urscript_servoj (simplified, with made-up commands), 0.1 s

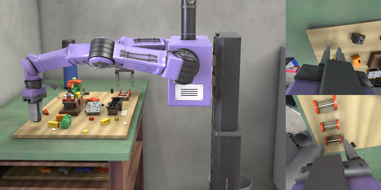R joints 126 93 57 128 -52 -115 -19, 377 -367 74, 0 -1 -100, 100 4 0, 66. L joints 107 19 53 55 -31 -90 38, 650 193 63, 0 0 -100, -26 -97 0, 23. Torso joints 705. Base. Camera 53 1684 526, 11 -96 -24, -99 -11 -2
right: servoj([2.1989, 1.6156, 0.9922, 2.2331, -0.9057, -1.9993, -0.3232])
right: rq_move(76)
left: servoj([1.8725, 0.3289, 0.9280, 0.9547, -0.5438, -1.5770, 0.6644])
left: rq_move(192)
set_torso([0.705])
set_base([0.000, 0.000, 0.0000])

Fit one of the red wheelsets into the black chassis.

right: servoj([2.1870, 1.6184, 0.9765, 2.2389, -0.9407, -1.9678, -0.3453])
left: servoj([1.9656, 0.4148, 0.8890, 1.1954, -0.5885, -1.4983, 0.7499])
set_base([0.000, 0.000, 0.0001])
